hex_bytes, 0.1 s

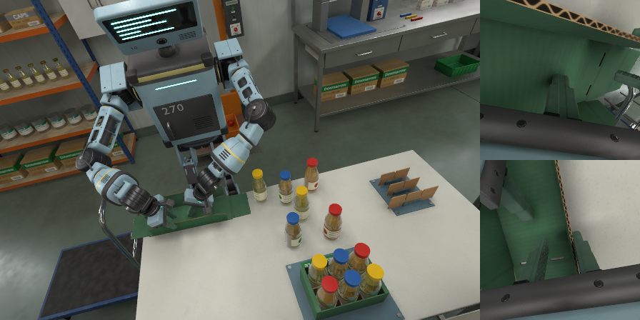R -387 817 566, 27 95 15, 16 11 -98, 35. L -341 861 629, -57 82 -10, -80 -58 -15, 0. Base. Camera 878, -10 68 73, 99 15 0

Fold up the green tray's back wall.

7D382086A7C87EC7F4C74800800800800800800FFF800800800
